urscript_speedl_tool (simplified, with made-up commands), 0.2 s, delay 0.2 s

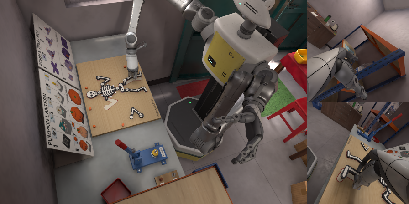R -11 1056 838, 0 100 -4, 11 -4 -99, 4, tips 17 36 122, 19 64 123, 7 48 68, -11 46 60. L 267 533 224, -92 3 -39, -39 -7 92, 104, tips 9 10 133, 25 -112 135, 7 -113 135, -11 -113 131. Base. Camera 1108, 9 85 52, 99 -11 0

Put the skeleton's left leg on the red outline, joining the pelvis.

right: speedl(in_tool([-0.001, 0.003, 0.016, 0.00, 0.00, 0.00]), a=5)
right: rq_move(255)
right: set_thumb([0.000, 0.000, 0.000])
right: set_index([0.000, 0.000, 0.000])
right: set_middle([0.000, 0.000, 0.000])
right: set_ring([0.000, 0.000, 0.000])
left: speedl(in_tool([0.000, 0.000, 0.000, 0.00, 0.00, 0.00]), a=5)
left: rq_move(0)
left: set_thumb([0.000, 0.000, 0.000])
left: set_index([0.000, 0.000, 0.000])
left: set_middle([0.000, 0.000, 0.000])
left: set_ring([0.000, 0.000, 0.000])
set_base([0.000, 0.000, 0.00])
